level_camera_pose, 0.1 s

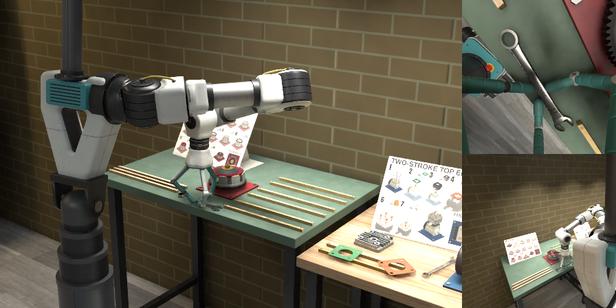R -107 848 1936, -3 100 -4, 98 2 -20, 19, tips 0 -15 167, 15 9 168, -14 7 168. Camera 827, 0 32 95, 100 1 0
R473712734497600496598502480019t500500500i500500500m500500500

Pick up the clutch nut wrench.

R473712734497600496598502480013t500505500i501500500m505498500
